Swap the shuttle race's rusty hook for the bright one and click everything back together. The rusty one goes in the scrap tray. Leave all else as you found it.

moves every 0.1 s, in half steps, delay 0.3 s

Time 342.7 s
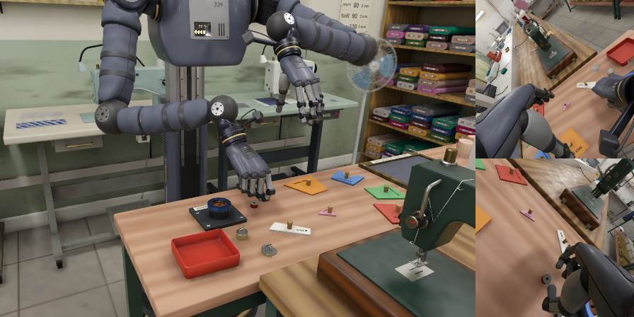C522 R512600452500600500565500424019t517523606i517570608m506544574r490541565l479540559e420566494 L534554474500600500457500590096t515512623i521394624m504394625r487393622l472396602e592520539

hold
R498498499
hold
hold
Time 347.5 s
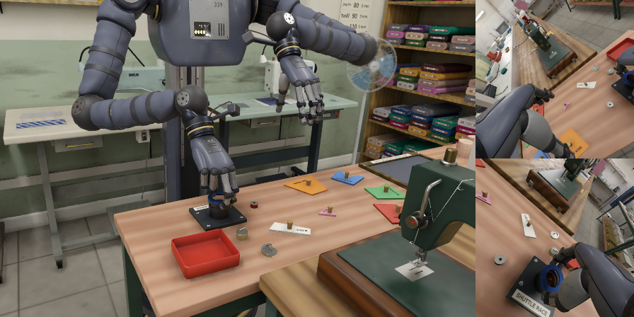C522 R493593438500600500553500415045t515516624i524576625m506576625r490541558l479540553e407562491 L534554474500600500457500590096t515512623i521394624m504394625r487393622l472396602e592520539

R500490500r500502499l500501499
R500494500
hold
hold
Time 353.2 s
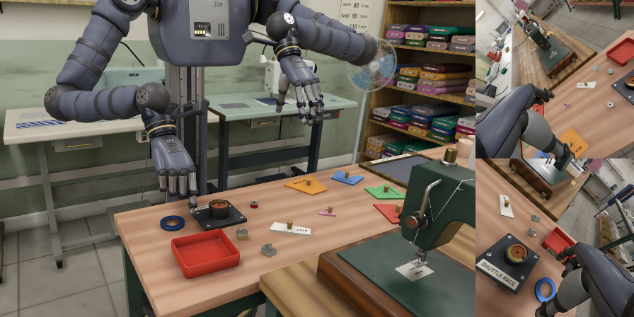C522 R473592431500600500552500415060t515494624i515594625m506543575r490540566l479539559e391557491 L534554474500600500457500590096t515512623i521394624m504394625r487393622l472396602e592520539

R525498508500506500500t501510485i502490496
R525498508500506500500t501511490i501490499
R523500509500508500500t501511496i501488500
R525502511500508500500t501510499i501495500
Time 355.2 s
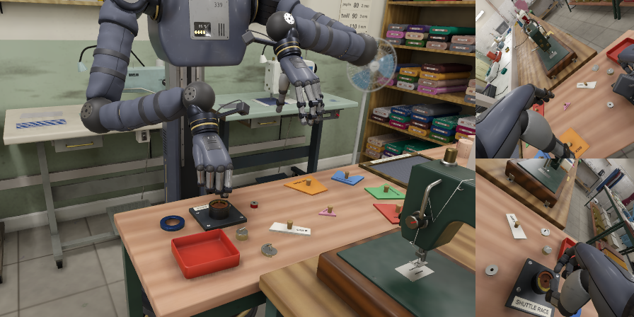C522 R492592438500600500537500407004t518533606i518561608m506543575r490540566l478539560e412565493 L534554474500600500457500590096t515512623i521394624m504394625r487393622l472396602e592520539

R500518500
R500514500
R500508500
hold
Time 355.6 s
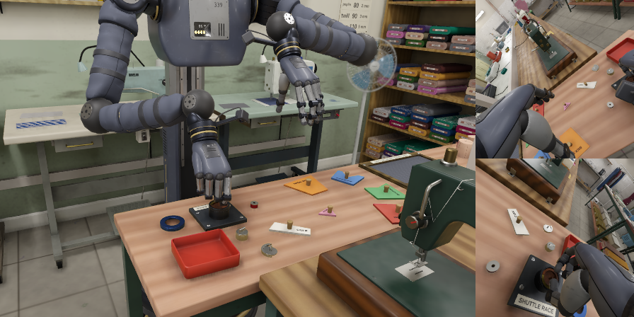C522 R492597438500600500537500407004t518533606i518561608m506543575r490540566l478539560e411565494 L534554474500600500457500590096t515512623i521394624m504394625r487393622l472396602e592520539

hold
hold
hold
Rt500505500i500495500
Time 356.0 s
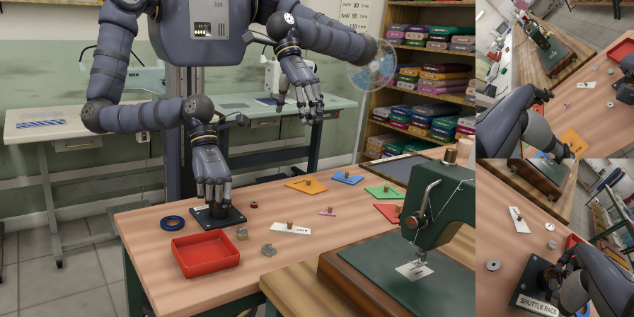C522 R492599438500600500537500407004t518533606i518561608m506543575r490540566l478539560e411566495 L534554474500600500457500590096t515512623i521394624m504394625r487393622l472396602e592520539

R500502500
hold
Rt500497500i501495500
hold
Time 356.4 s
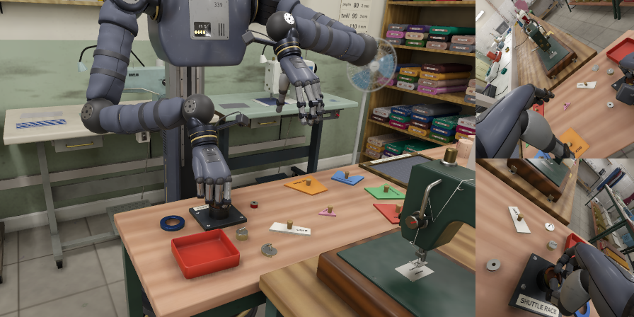C522 R492599438500600500537500407001t518536606i518559608m506543574r490540566l478539560e411566495 L534554474500600500457500590096t515512623i521394624m504394625r487393622l472396602e592520539

Ri501495500
Rt500501500i500499500
Rt500504498i500498498m500500498r500500498l501500498
Rm500500497r500500497l501500497
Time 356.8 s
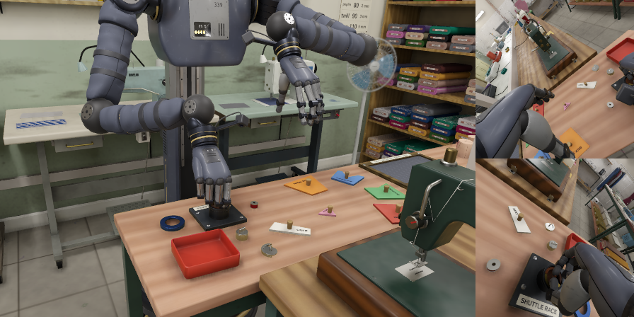C522 R492599438500600500537500407000t518534606i519554608m506543574r490540566l478539560e411566495 L534554474500600500457500590096t515512623i521394624m504394625r487393622l472396602e592520539

Rt500503499i500498499m500500497r500500497
Rm500500497r500500497l500500497
R499502502m500500497r500500497
Ri500497499m500500497r500500497l500500498
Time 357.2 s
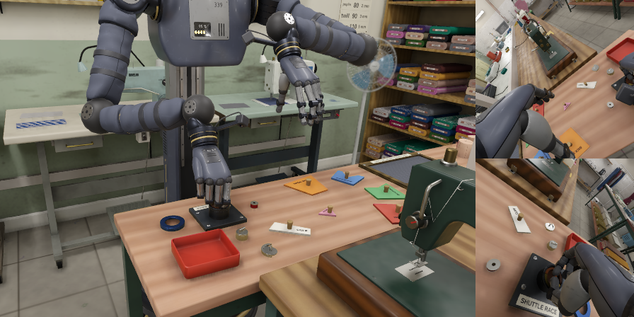C522 R492599438500600500537500407000t518537605i519553607m506543572r490540564l479539557e411566495 L534554474500600500457500590096t515512623i521394624m504394625r487393622l472396602e592520539

Rt501503499m500500497r500501497l500501498
R500500500i501496498m500500497
R500498500t500503499m500500497l500501498
R500494500m500501498r499501498
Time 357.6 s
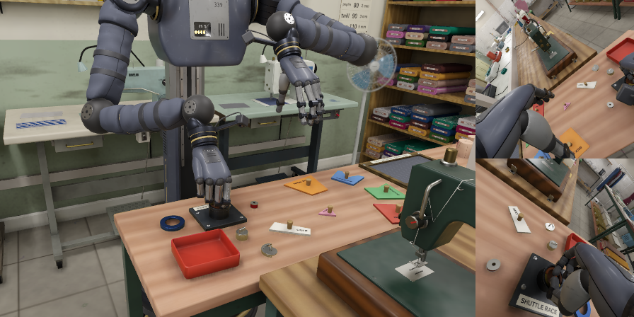C522 R492599438500600500537500407000t518537605i519553607m506544568r490540561l479539555e411566495 L534554474500600500457500590096t515512623i521394624m504394625r487393622l472396602e592520539

R499488502l500501499
R499484502m500501499r500501499
R500480500
R500480500
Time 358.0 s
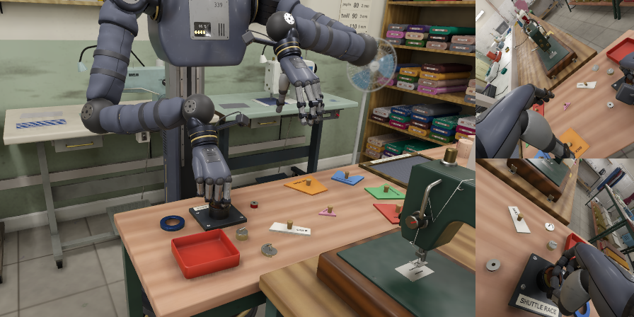C522 R492599438500600500537500407000t518537606i519553608m506544565r490541558l478541552e411566495 L534554474500600500457500590096t515512623i521394624m504394625r487393622l472396602e592520539

R500482500
R500484500
R500488500
R500494500
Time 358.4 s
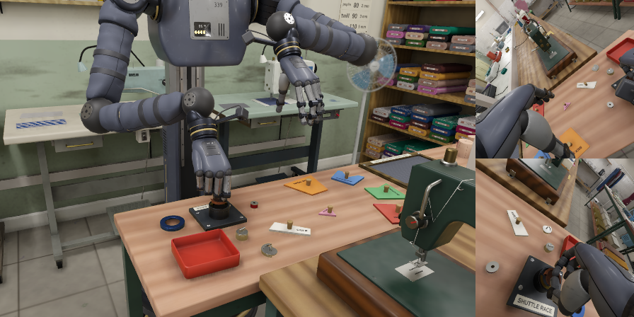C522 R492595438500600500537500407000t517537606i519552607m506545564r490542558l478541552e411565494 L534554474500600500457500590096t515512623i521394624m504394625r487393622l472396602e592520539

hold
R500498500
hold
hold
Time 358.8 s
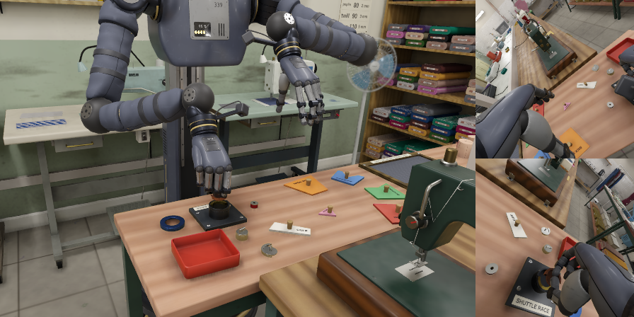C522 R492593438500600500537500407000t517537606i519552607m506545564r490542558l478541552e412565494 L534554474500600500457500590096t515512623i521394624m504394625r487393622l472396602e592520539

R500492500
R501484496500502500500e501494490
R496482473500510500500
R492486448499518502500
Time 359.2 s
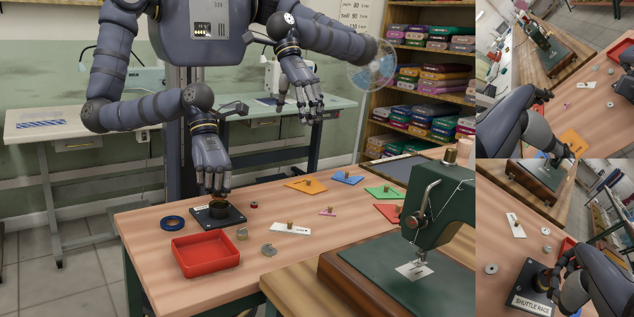C522 R492592438500600500537500407000t517537606i519552607m506545564r490542558l478541552e412565493 L534554474500600500457500590096t515512623i521394624m504394625r487393622l472396602e592520539

R490496423500524500500
R487504405500528500500
R486508402500528500500
R487510407498528499500
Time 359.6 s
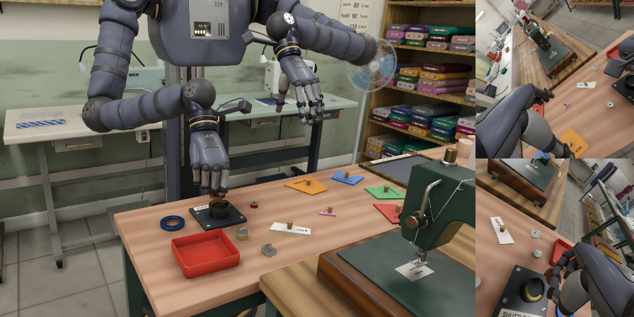C522 R491589432500600500530500405000t517537606i519552607m506545564r490542558l478541552e414563490 L534554474500600500457500590096t515512623i521394624m504394625r487393622l472396602e592520539

R488520419497530500500
R492534435499530502500
R494548458499528502500
R495554475497526500500
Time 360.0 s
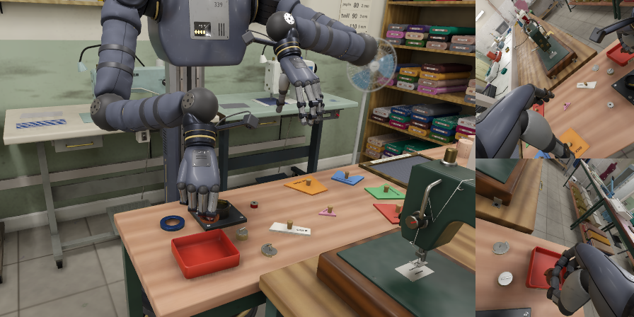C522 R488591409500600500506500400000t517537606i519552607m506545564r490542558l478541552e422560483 L534554474500600500457500590096t515512623i521394624m504394625r487393622l472396602e592520539

R498546487498518499500
R500532497500508500500
R500518500
R499510502
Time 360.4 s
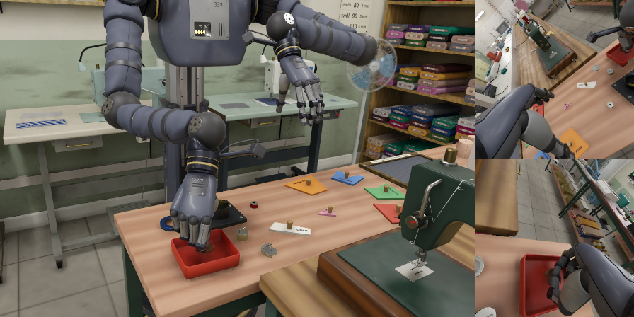C522 R486602400500600500486500401000t517537606i519552607m506545564r490542558l478541552e430558481 L534554474500600500457500590096t515512623i521394624m504394625r487393622l472396602e592520539

R500504500
hold
R500500500498502499500
hold
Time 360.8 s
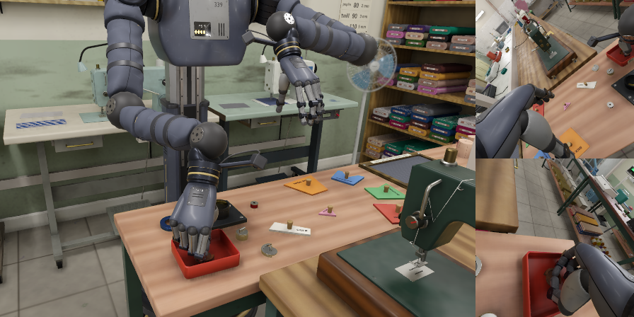C522 R486605400500600500484500401000t517537606i519552607m506545564r490542558l478541552e432558481 L534554474500600500457500590096t515512623i521394624m504394625r487393622l472396602e592520539

R500500500500500500500
Rt501502499i500497499
R500498500t500501500i500499500
R499496502t500499500i500501500
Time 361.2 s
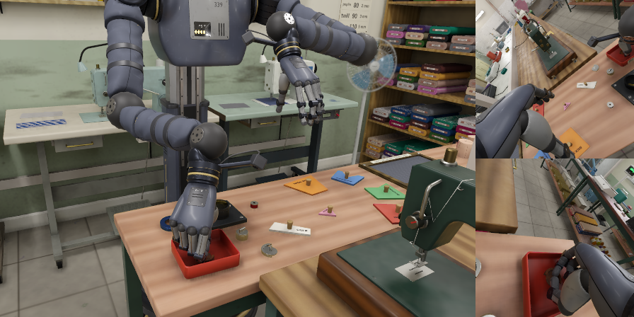C522 R486605400500600499483500401000t517537606i519552607m506545564r490542558l478541552e432558482 L534554474500600500457500590096t515512623i521394624m504394625r487393622l472396602e592520539

R499496502t500498500i500502500
R500498500t500496500i500503500
R500498500t500495500i500504500
R500496500t500498500i499506500m500499504r500500502l501498502
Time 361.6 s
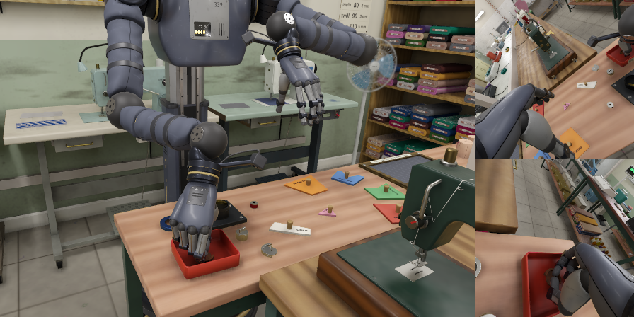C522 R486605400500600500483500401000t517536606i519553608m506545564r490542558l478541552e432558482 L534554474500600500457500590096t515512623i521394624m504394625r487393622l472396602e592520539

R500490500i499505500m500500506l501498503e495496493
R502482501m500500506r500499506l501498503
R504468501m500500505l500500505
R510456503500502500500m500499504r500499505l500500503
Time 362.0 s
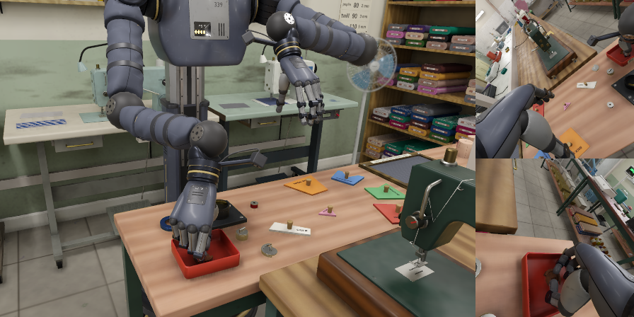C522 R486604400500600500483500401004t517532606i519559608m506544567r490542559l479540553e432558482 L534554474500600500457500590096t515512623i521394624m504394625r487393622l472396602e592520539

R525452505t500500501r500500502l500500503
R540458508500504500500r500500502
R556472514
R571488518500502500500
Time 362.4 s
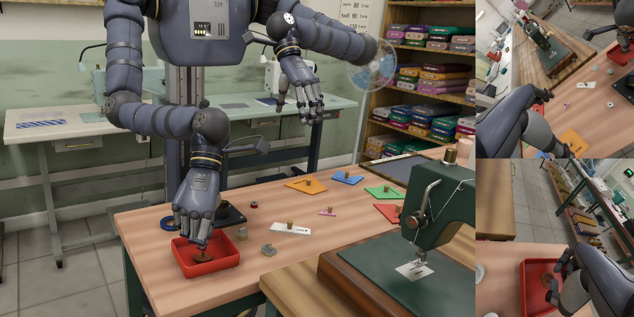C522 R488597401500600500482500402004t517533606i518561608m506543573r490541565l479539558e432557480 L534554474500600500457500590096t515512623i521394624m504394625r487393622l472396602e592520539

R582506520500504500500
R585516520
R574522518500502500500e558474497
R556524514500502500500e542472488
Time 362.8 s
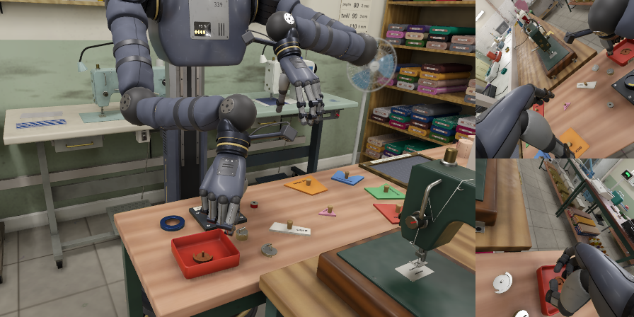C522 R501592404500600500480500402004t517533607i518561608m506543574r490541566l479539559e442554479 L534554474500600500457500590096t515512623i521394624m504394625r487393622l472396602e592520539

R536520507500504500500e528476489
R520514504e516484493
R510506503
hold
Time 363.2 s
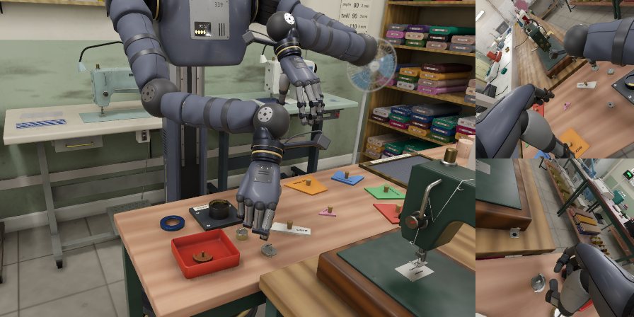C522 R516597407500600500478500403004t517533607i518561608m506543574r490541566l479539559e455548479 L534554474500600500457500590096t515512623i521394624m504394625r487393622l472396602e592520539

hold
hold
hold
hold
R499508502
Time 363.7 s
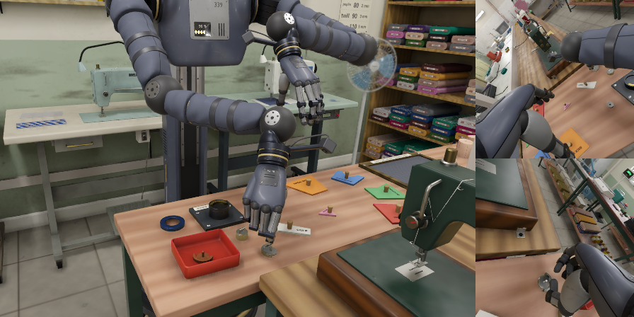C522 R518598407500600500477500403004t517533607i518561608m506543574r490541566l479539559e457546478 L534554474500600500457500590096t515512623i521394624m504394625r487393622l472396602e592520539

R500518503e498498496
R500522503e498496493
R500522500e498496496
R502522501e501496498
R502520501e501496498
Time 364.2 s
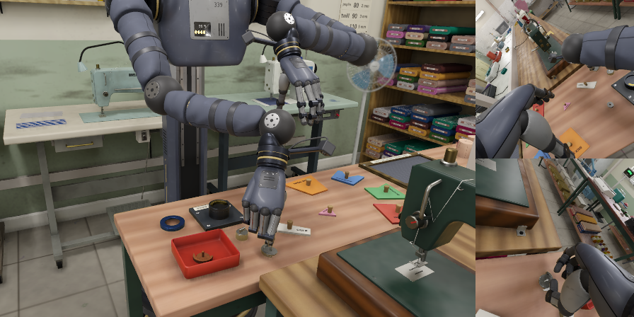C522 R518599408500600500477500403004t517533607i518561608m506543574r490541566l479539559e457546478 L534554474500600500457500590096t515512623i521394624m504394625r487393622l472396602e592520539

R502514501e500496497
R499510502e498496496
hold
hold
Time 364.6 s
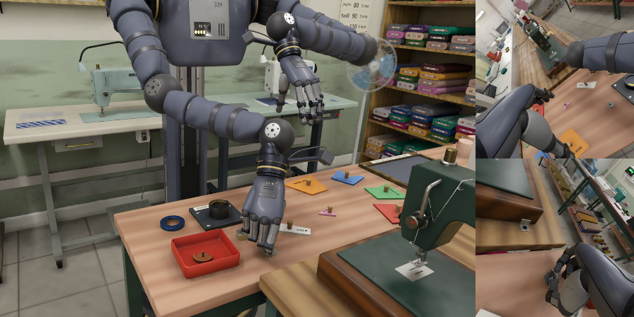C522 R519605408500600500477500403004t517533607i518561608m506543574r490541566l479539559e457545477 L534554474500600500457500590096t515512623i521394624m504394625r487393622l472396602e592520539

hold
Rt500505500i500495500
hold
R500500500i500495500e498496493
Ri501495500
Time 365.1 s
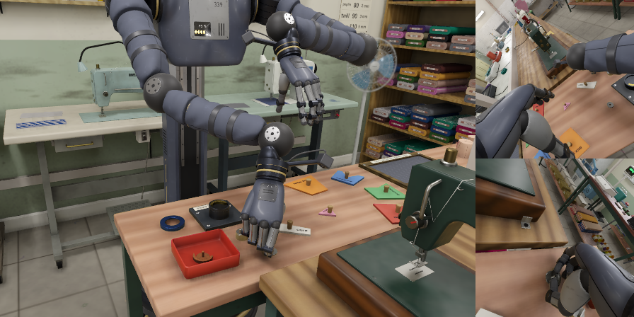C522 R518606408500600500477500403004t517533607i518561608m506543574r490541566l479539559e457545476 L534554474500600500457500590096t515512623i521394624m504394625r487393622l472396602e592520539

Ri501495500m500500501
Rt500497499i500499499
R500500500t500500498i500499498m500500499r500500499
Rt501503498i500498498m500500497r500500497l500500498
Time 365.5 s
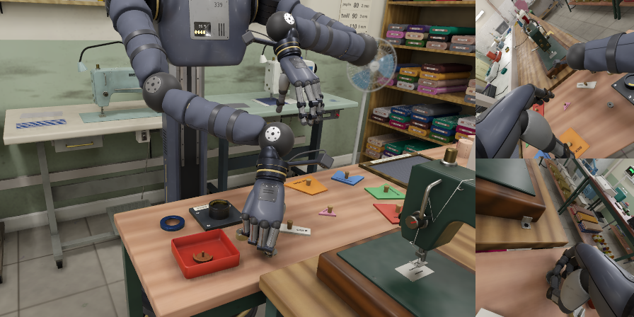C522 R518606408500600500477500403000t517538607i519555608m506543574r490541566l479539559e456544475 L534554474500600500457500590096t515512623i521394624m504394625r487393622l472396602e592520539

Ri501496498l501500497
R500502500m500500497r500500497
R500504500m500500497r500500497l501501497
Rt500503499i500497499m500500497
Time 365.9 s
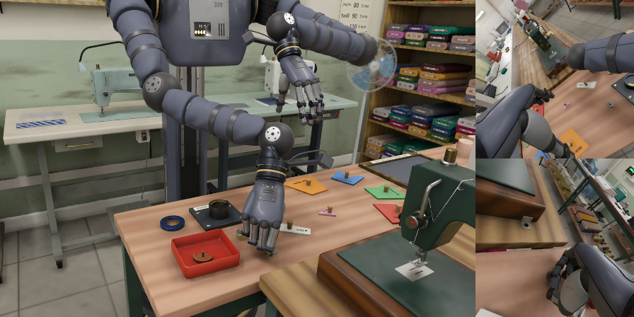C522 R518606408500600500477500403000t517536606i519554607m507543574r490541566l479539559e456544475 L534554474500600500457500590096t515512623i521394624m504394625r487393622l472396602e592520539

R500500500m500500497r499500497l500500498e497496495
R500494500m500500497r499500497l500500498
R498486499500498500500
R499482502500494500500i501496498m500501498r500501498l500501499
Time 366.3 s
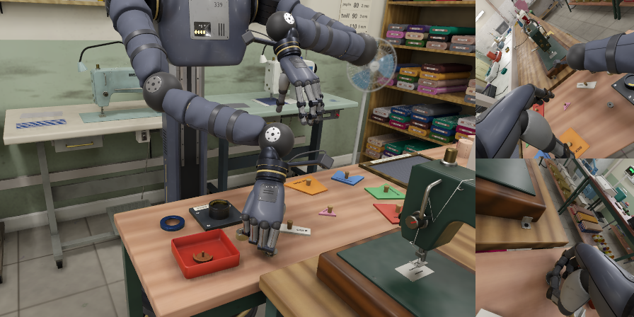C522 R519607408500600500477500403000t518537606i519553607m507543569r491541561l479540555e457544476 L534554474500600500457500590096t515512623i521394624m504394625r487393622l472396602e592520539

R499480502500486500500m500501498l500501499
R499476502500480500500
R496474502500474500500t500502499i500498499m500500501r500501500
R496474505500468500500r500500501l500500501
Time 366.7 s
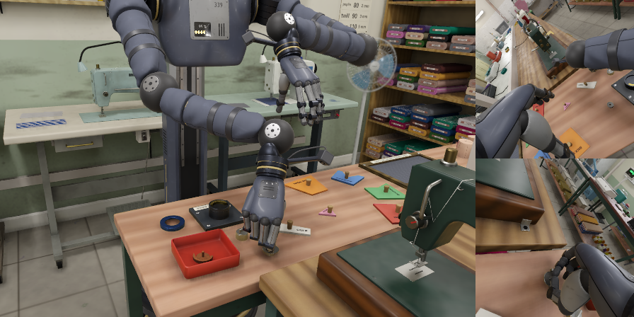C522 R518604408500600500479500402000t518538606i519552607m507544566r490541558l479540553e455544474 L534554474500600500457500590096t515512623i521394624m504394625r487393622l472396602e592520539

R494474508500466500500m500500502r500500502l500500502
R491474511500464500500m500500502
R488476514501464498500
R487480515501464498500
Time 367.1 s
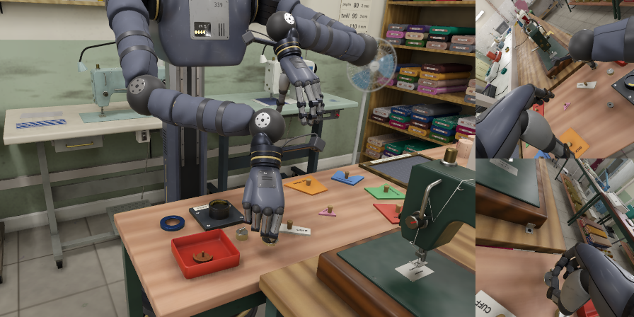C522 R518599408500600499498499400000t518537606i519552608m507544566r490542558l478541552e447546472 L534554474500600500457500590096t515512623i521394624m504394625r487393622l472396602e592520539

R484484518500464500500
R483488520500464500500
R482492521500464500500
R479494524502464501500
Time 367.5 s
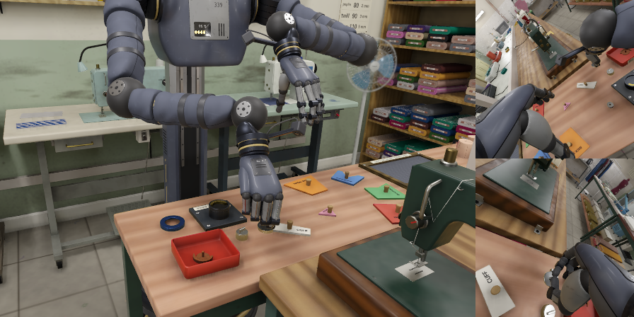C522 R516593411500600499526499403000t518537606i519552608m507544567r490542560l478541554e436547470 L534554474500600500457500590096t515512623i521394624m504394625r487393622l472396602e592520539

R478498526503464500500
R477498527501464498500
R475500529500464500500
R474500528500464500500
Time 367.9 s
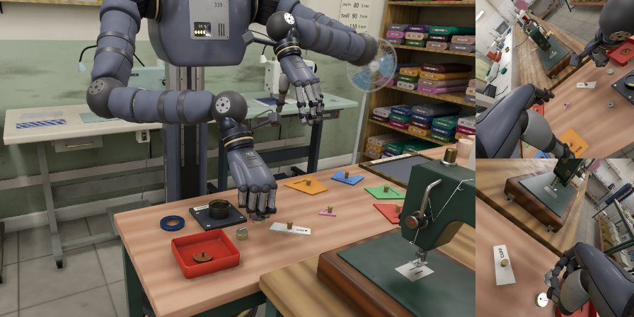C522 R511591416499600499551500414000t518537606i519552608m507544568r490542560l478541554e425547469 L534554474500600500457500590096t515512623i521394624m504394625r487393622l472396602e592520539

R474500528501464498500
R475500529501466498500
R477500527502466501500
R477500527502464501500
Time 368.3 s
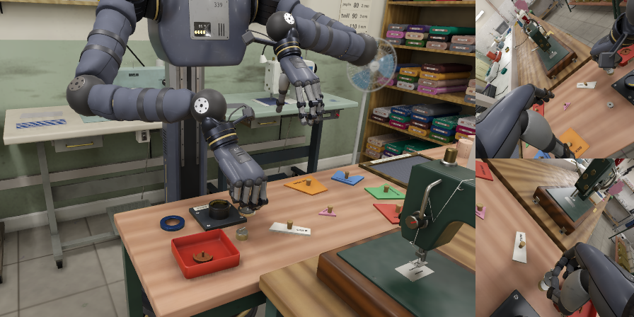C522 R506591422500600499573500432000t518538606i519552608m507544568r490542560l478541554e414546469 L534554474500600500457500590096t515512623i521394624m504394625r487393622l472396602e592520539

R477500527500464500500
R477500527500464500500
R478502523500464500500
R482502521501464498500
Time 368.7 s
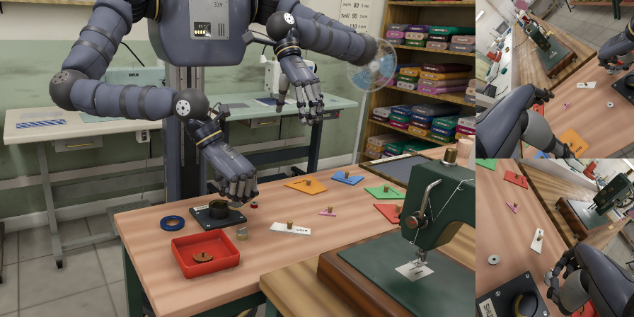C522 R501591429500600500589500454000t518538606i519552608m507544568r490542560l478541554e405543468 L534554474500600500457500590096t515512623i521394624m504394625r487393622l472396602e592520539

R484502518503464500500
R487502515502464501500
R490504512500468500500
R491504511500474500500
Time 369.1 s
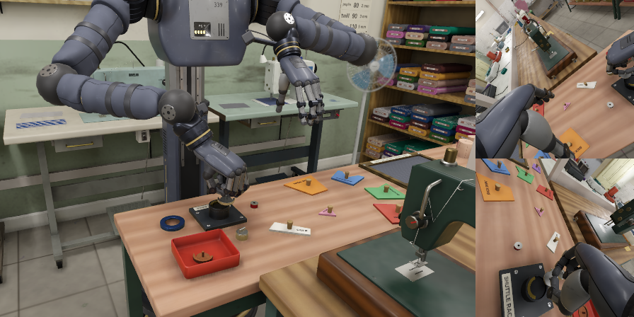C522 R496592434500600499598500480000t518538606i519552608m507544568r490542560l478541554e399540468 L534554474500600500457500590096t515512623i521394624m504394625r487393622l472396602e592520539

R492502506500480500500
R495502503500486500500
hold
hold
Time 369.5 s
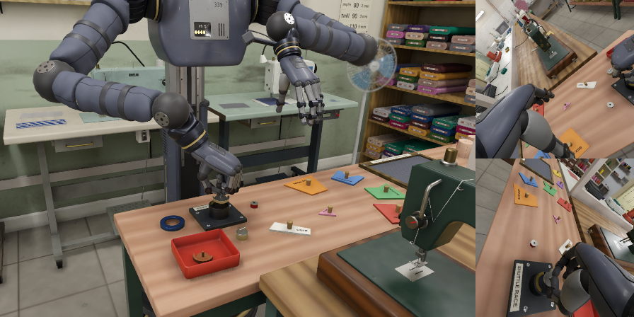C522 R494593437500600500600500504000t518538606i519552608m507544568r490542560l478541554e398539467 L534554474500600500457500590096t515512623i521394624m504394625r487393622l472396602e592520539

R502504501504500501500
R503510500509500502500
R504512498510500501500
R504512498510498501500
